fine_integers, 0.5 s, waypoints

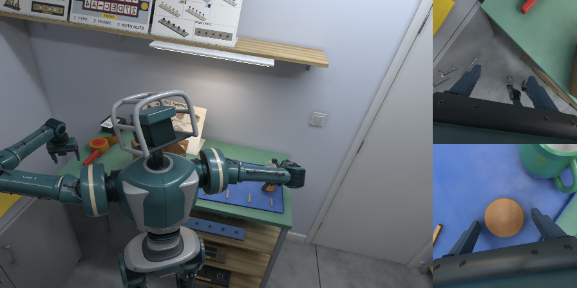R 224 -647 27, 32 9 -94, 26 -97 -1, 92. L 433 356 231, 21 -1 -98, -1 -100 0, 83. Base. Camera -694 104 1104, 74 -32 -59, -33 -94 10
22354,-64730,2704,-30212,-3982,-5185,9197,43274,35616,23141,31194,-80,3262,8313,0,0,0

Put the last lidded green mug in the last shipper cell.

22311,-64701,2203,-30225,-3982,-5178,6397,43254,35634,23116,31192,-76,3269,8313,-1,-4,2
